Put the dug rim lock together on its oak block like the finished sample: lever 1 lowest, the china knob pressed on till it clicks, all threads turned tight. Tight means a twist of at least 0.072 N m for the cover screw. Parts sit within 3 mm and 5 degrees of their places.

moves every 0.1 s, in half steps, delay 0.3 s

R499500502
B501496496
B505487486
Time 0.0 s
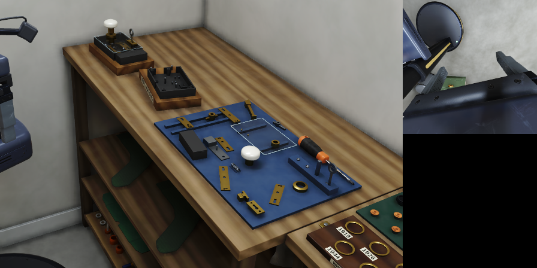C532 R418615429500600500577500437110e380543502

B510474473
R506500500 B514462461
B517453451
B519446443
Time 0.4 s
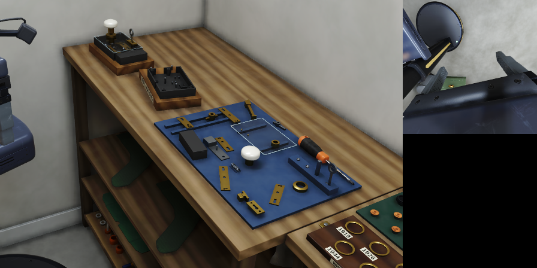C532 R419614426500600500575500434110e382543501

B519443441
B519443441
B518448445
B516454452
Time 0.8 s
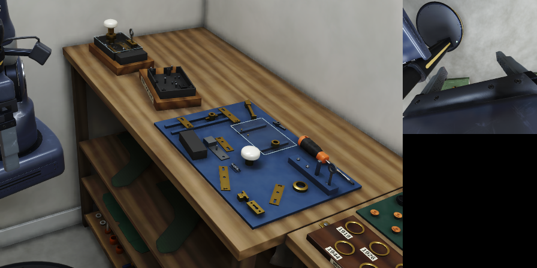C532 R427614410500600500564500423110e401543491

B513463461
B509475473
B504488487
hold
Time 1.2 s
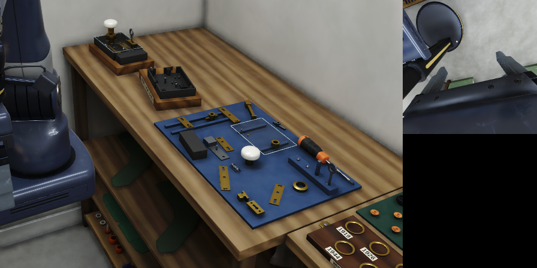C532 R433615391500600501551501414110e420543475

hold
hold
hold
hold
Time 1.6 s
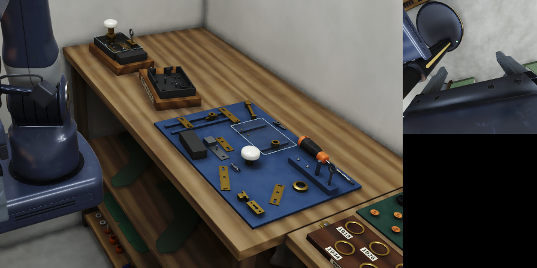C532 R433614387500600500548500412110e425543470

hold
R501488502
R506478502
R522476504500496500500
R542480507500490500460
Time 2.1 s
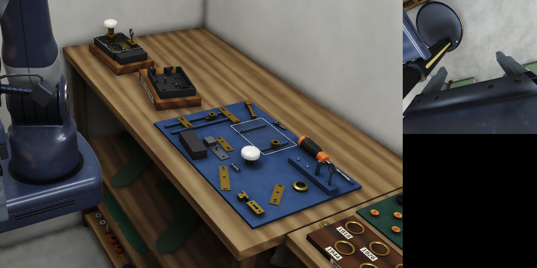C532 R433615387500600500548500412110e425543470

R573488515500482500460
R600496522500476500460
R618500533500472500500
R623500544501472498460
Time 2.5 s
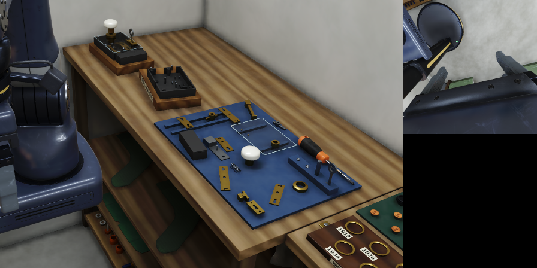C532 R438610388500600500551501414110e426543471

R622500555501472498460
R616500561501470498460
R610500568501470498460
R610500578501470498460
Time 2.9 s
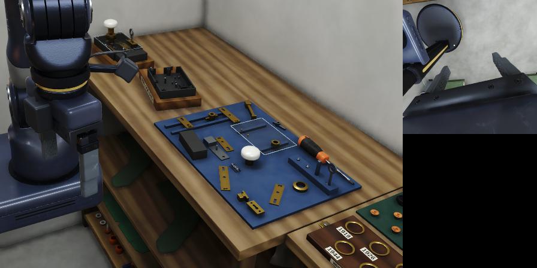C532 R462610394499600500567501426091e430543471

R604502585500470500500
R596506591500470500500
R590520600501470498500
R580536604501470498500
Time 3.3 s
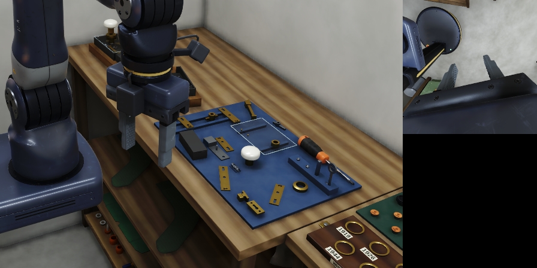C532 R487610409499600500582500443055e435543474

R573552608502470499500
R568566613502472499500
R558572618501472498500
R550574625501470498500
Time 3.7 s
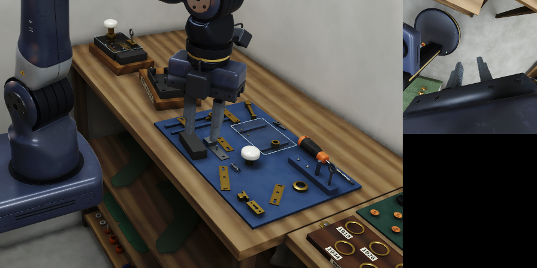C532 R507614429499600499593500464033e439543477

R539572628502470499500
R532574630502470499500
R522572632501470498500
R515574634500470500500
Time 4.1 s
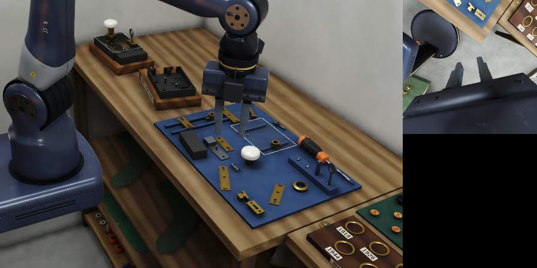C532 R521629455500600499599500485033e445544481

R505572633502470501500
R494574635502470499500
R482572632502470499500
R476572632502470501500
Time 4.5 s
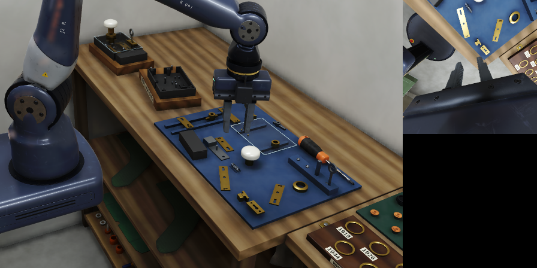C532 R527645483500600499600501508033e453546487

R467572628502470501500
R459572624502472499500
R456564604502476499500
R462552581502480501500
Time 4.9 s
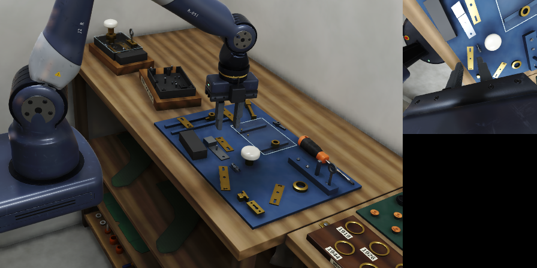C532 R525660513500600499595501530033e460550498

R475536549502486501500
R486518523
hold
R498500499500500500500
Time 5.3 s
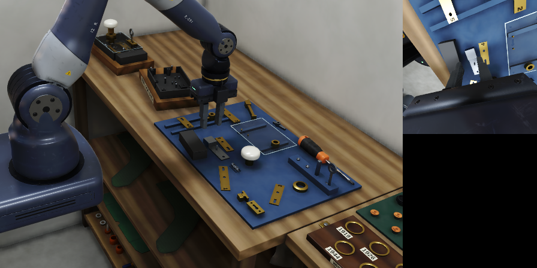C532 R516674536500600500588500548033e465554510

R501500498
hold
hold
hold
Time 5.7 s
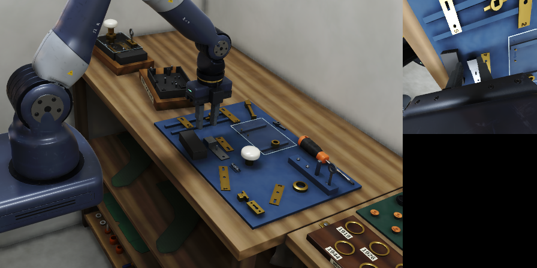C532 R515677539500600500587500550033e465555512

R499500498
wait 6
R499498498
hold
hold
hold
R505506495
R508512492
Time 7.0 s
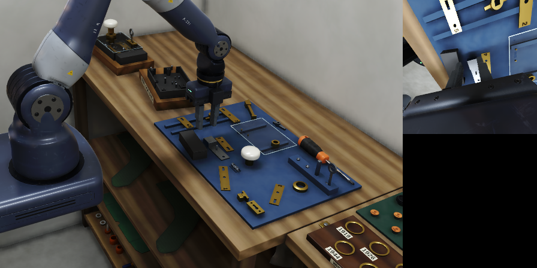C532 R515677539500600500587500550033e465555512

R508516492
R503514495
R501508498
hold
hold
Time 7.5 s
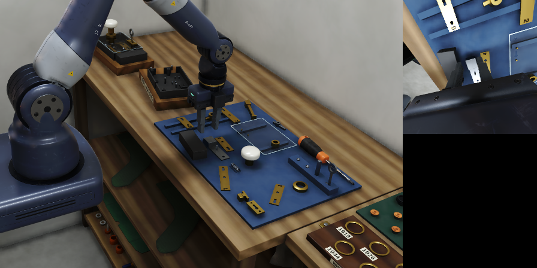C532 R516679538500600500587500550033e468557512

R499500498
R499500498500502500500
hold
hold
R501512498
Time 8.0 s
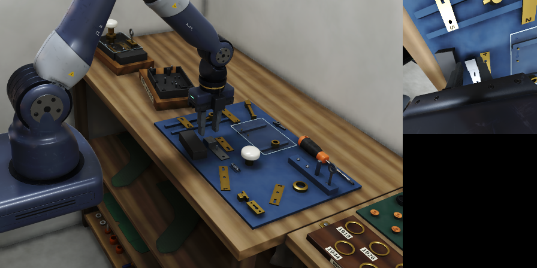C532 R516680538500600500587500550033e468557513

R501524498
R501524498
R499518498
R499512498
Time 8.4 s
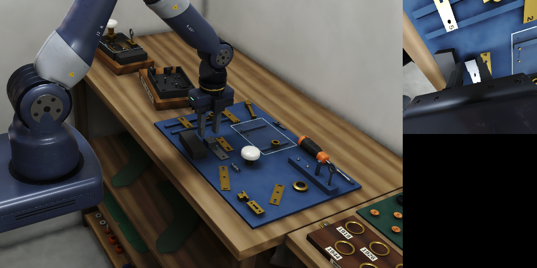C532 R516682538500600500587500549033e469558513

R500508500
hold
hold
R499498498500500500467
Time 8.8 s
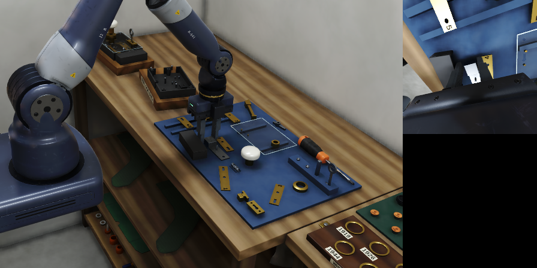C532 R516686537500600500587500549033e472560514

hold
hold
hold
hold
hold
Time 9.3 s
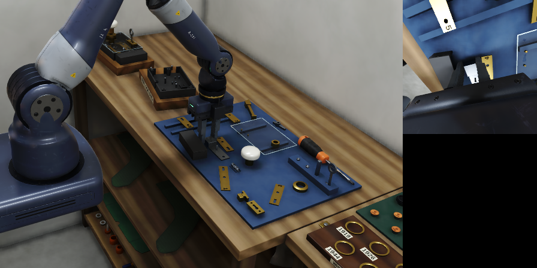C532 R516687538500600500587500549026e472560515

R498492499
R498480499
R498456499
R497436505
R490434522
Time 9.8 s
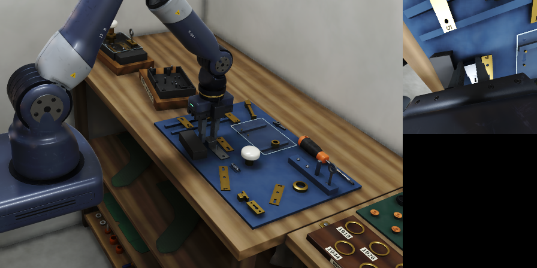C532 R516686538500600500587501549025e472560514

R481444542500502500500
R469466571500504500500
R459486595500506500500
R451498609500508500500
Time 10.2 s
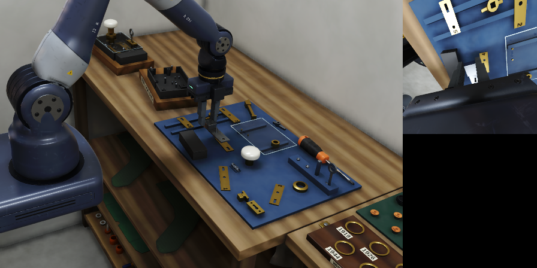C532 R515673541500600500587500549025e465555512

R450500613502508501500
R450498613502508501500
R450498613500508500500
R449500617500508500500
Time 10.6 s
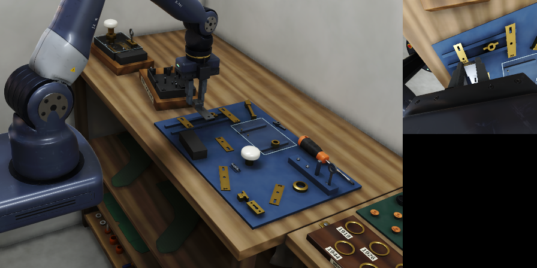C532 R506670563500600499590500545025e459555520

R450500613502508501500
R450498613502508501500
R450498611502506501500
R450498611502506501500
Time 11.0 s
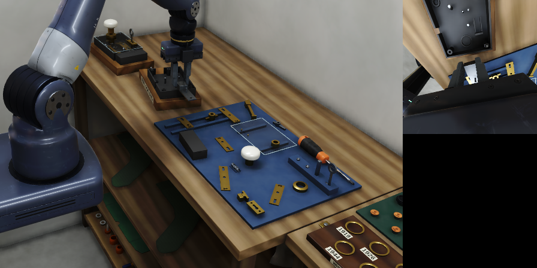C532 R495670589500600499592500539025e456560533

R453500610502508501500
R460504591500506500500
R468508568500504500500
R481510541
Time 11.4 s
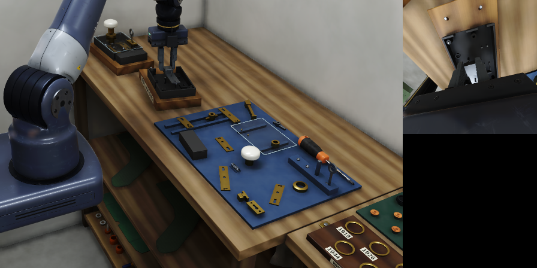C532 R485670614500600499594500534025e452569547

R491512518502502501500
R497506505
hold
hold
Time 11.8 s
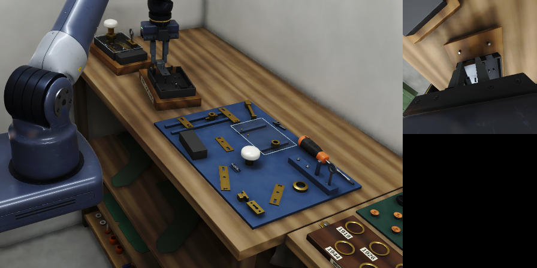C532 R479673628500600499595500531025e450579557

hold
hold
hold
R501496496
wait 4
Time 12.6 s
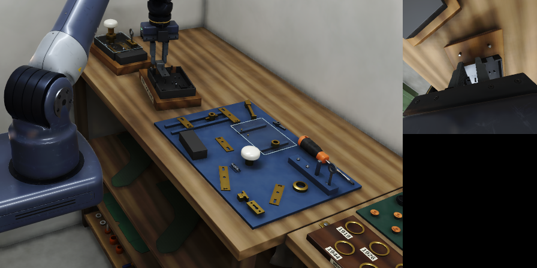C532 R479673628500600500595500531025e450579557

R499500496
R499502496
R501502498
R501502498
R501504498
R499504498
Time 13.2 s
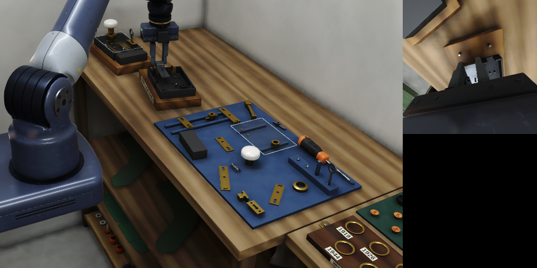C532 R479674628500600500595500531025e450579557

R499502498
R499502498
R499502498
R501504498
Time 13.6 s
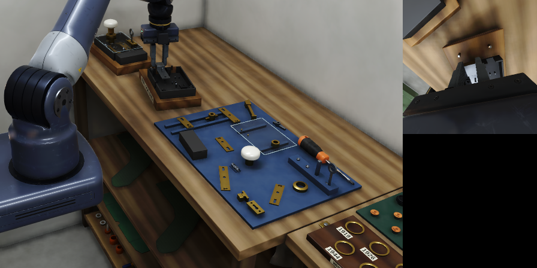C532 R479675628500600500595500530025e450580558

R501506498
R499508498
R499508498
R499508498
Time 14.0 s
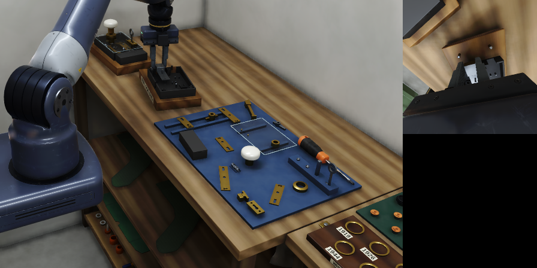C532 R479677628500600500595500531025e450581558

R501506498
R501504498
R499502498
R499500498
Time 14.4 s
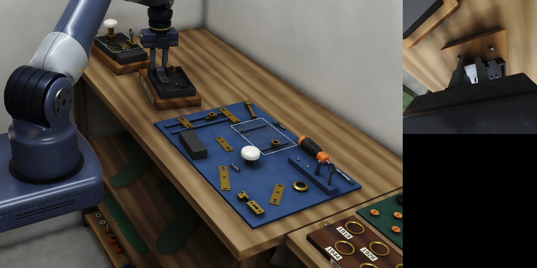C532 R479679628500600500595500531025e451581559

hold
hold
R501498498500500500510
R501498498500500500506
hold
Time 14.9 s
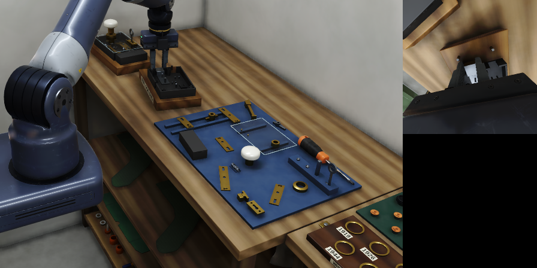C532 R479680628500600500595500531025e451582559

hold
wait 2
R499486498
R499474496
R501462490
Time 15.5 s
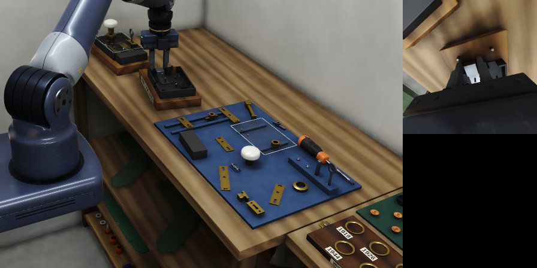C532 R479680628500600499595500531031e451582559

R506460479500502500500
R516472453
R528490423500504500500
R537496396500508500500
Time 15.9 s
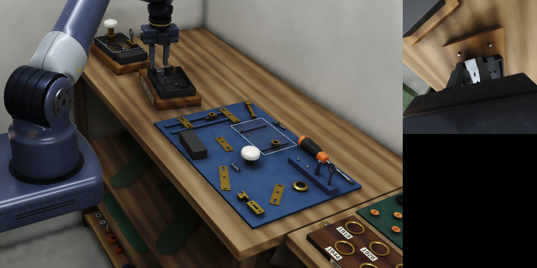C532 R479674627500600500595500530031e450580557

R542496379500508500500
R543498373500508500500
R546498369500508500500
R546498371500508500500
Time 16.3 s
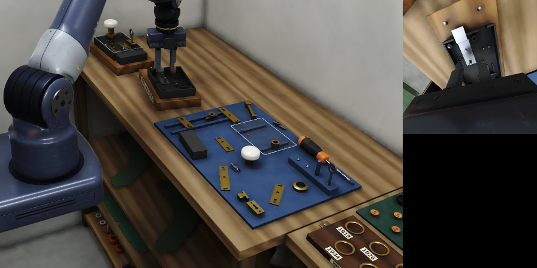C532 R486672609500600500596500526031e452570547

R546498369498508499500
R546498369498508499500
R546498371498508499500
R546498369499508498500
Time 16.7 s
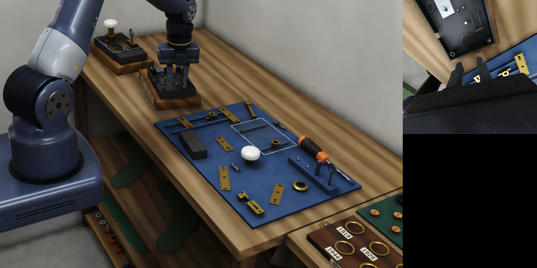C532 R495672580499600501598500520031e455559532

R546498369499508498500
R546498369500508500500
R548500372500508500500
R547502374498508499500
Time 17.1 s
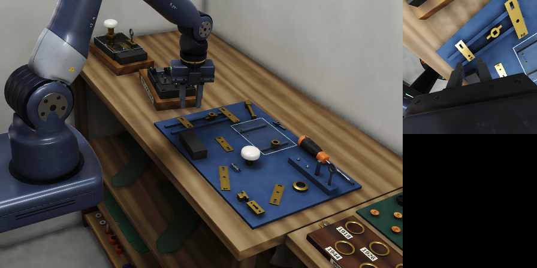C532 R505672552500600500599500514031e458553517

R548504372498508499500
R548518370498508499500
R545534375498508499500
R539544390498506499500
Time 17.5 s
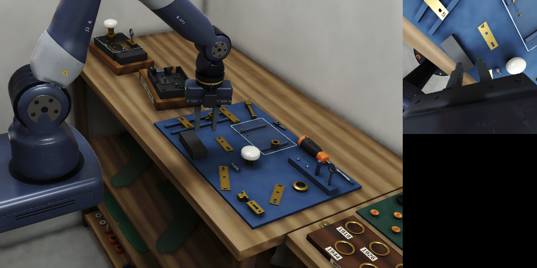C532 R515672524500600501600500508031e461551505

R534548410498506499500
R523536444
R511520472
hold
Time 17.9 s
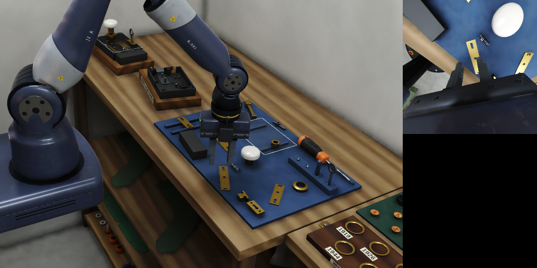C532 R523680498500600501600500503031e470554494

hold
R500500500
hold
hold
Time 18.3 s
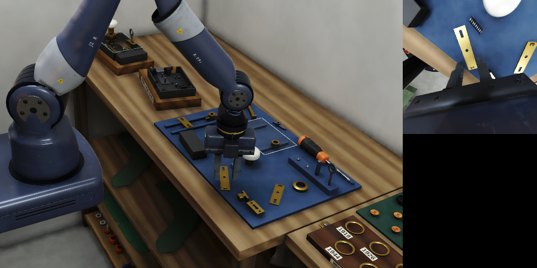C532 R525684492500600500600500502031e475558491

hold
hold
R499500502
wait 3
R498506499
R498514499
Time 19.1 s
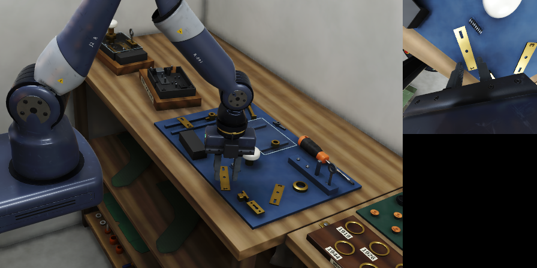C532 R526684493500600500600500502031e475558491

R500516500
R500514500
R498508499
R498504499
hold
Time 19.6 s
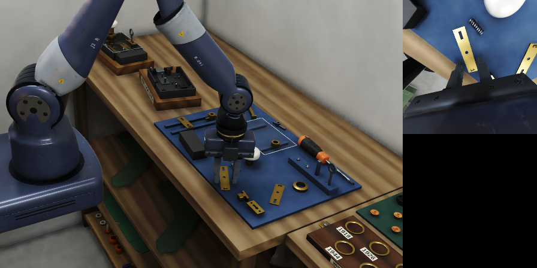C532 R526686493500600500600500502031e477559491

hold
R499498498500502500469
hold
R500500500
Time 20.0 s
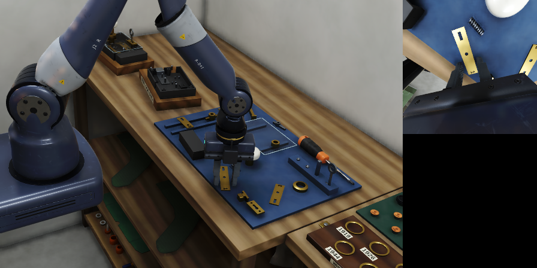C532 R526688493500600500600500502031e478560491

hold
hold
hold
R498490499
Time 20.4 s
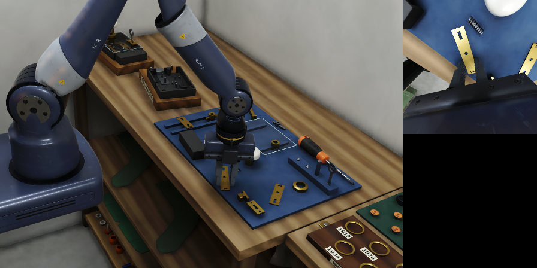C532 R526688493500600500600500501021e478560491

R498476501
R495452513500498500500
R488432530500496500500
R476436560500494500500
R466454590500494500500
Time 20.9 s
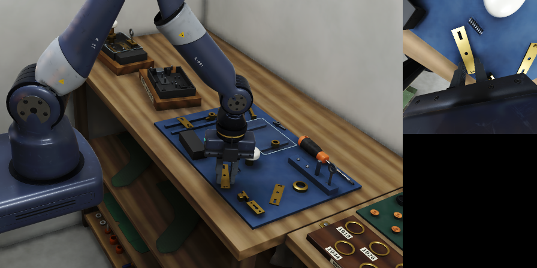C532 R525686493500600500600500501021e476558491

R458476613500492500500
R454492622502490501500
R453498626502490501500
R452500628502490501500
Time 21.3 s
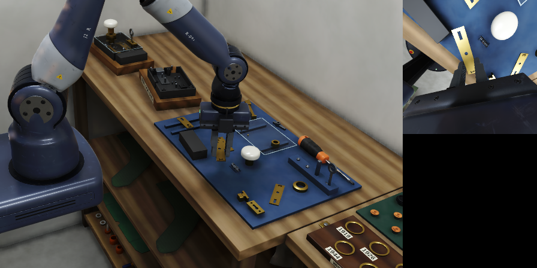C532 R521673506500600499600500505021e465552496

R453502626502490501500
R453502626502490501500
R452500628502490501500
R452500628502490501500
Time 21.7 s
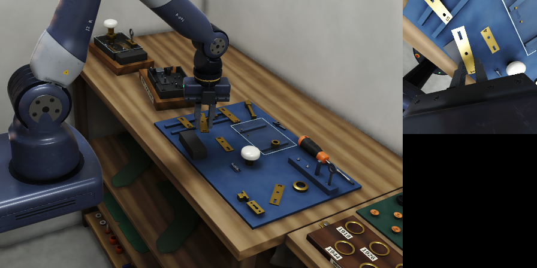C532 R511672533500600499599500512021e460551508

R454500631502490501500
R455500627502490501500
R453500626502490501500
R453502624502490501500
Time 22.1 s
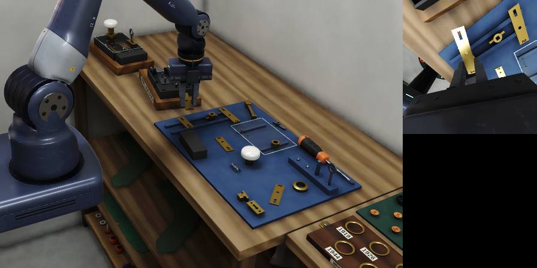C532 R501672562501600499598500520021e457554521

R459506609502492501500
R467510587502494501500
R480512553502496501500
R492514525
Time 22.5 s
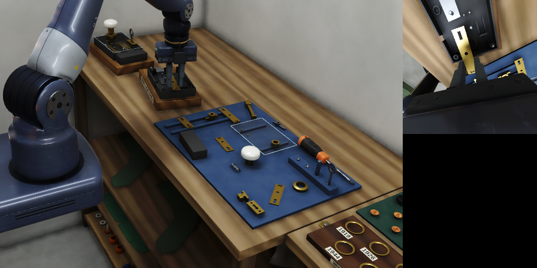C532 R491672590501600499596500527021e454561535

R498508508500498500500
hold
hold
hold
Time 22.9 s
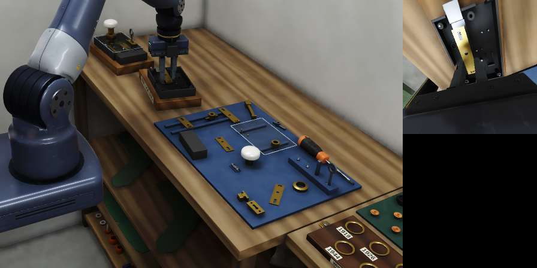C532 R487675603500600500595500530021e453567544

hold
hold
R502498494
hold
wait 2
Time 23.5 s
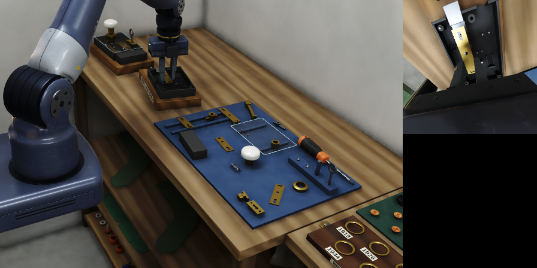C532 R487675604500600499595500531021e453567544

R499498498
R499500498
R498502499502500501500
R501504498
R501504498
R501504498
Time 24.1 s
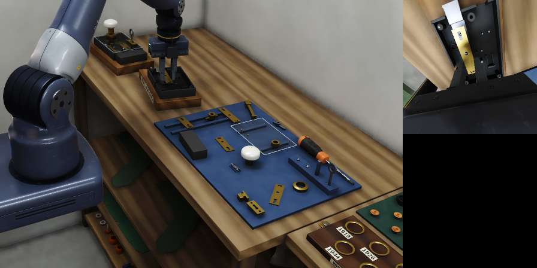C532 R487675603500600499595500531021e453567544

R499504498
R499504498
R499506498
R501504498
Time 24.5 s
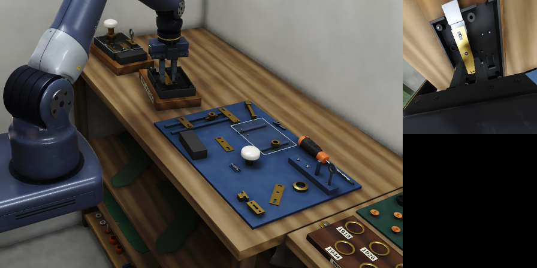C532 R487677603500600500595500531021e454567544

R501504498
R501506498
R499508498
R499508498
